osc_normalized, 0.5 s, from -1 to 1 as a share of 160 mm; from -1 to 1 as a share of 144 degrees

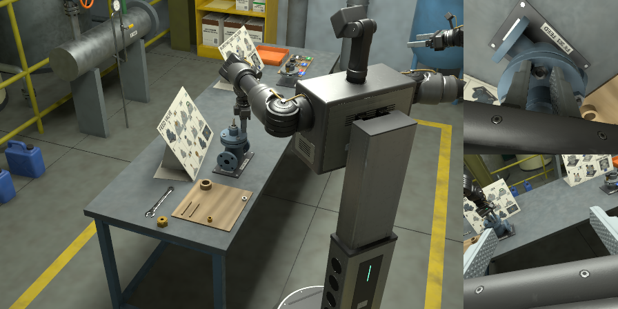R 334 -521 1393, 82 49 -29, 50 -87 -4, 110. L 632 114 981, 0 0 -100, -95 31 0, 24. Base. Camera -1101 979 2118, 76 -35 -55, -42 -91 0

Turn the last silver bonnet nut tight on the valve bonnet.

[0.000, 0.000, 0.000, 0.000, 0.000, 0.000, -1.00, 0.002, -0.001, -0.003, 0.000, 0.000, 0.431, 0.57, 0.000, 0.000, 0.000]
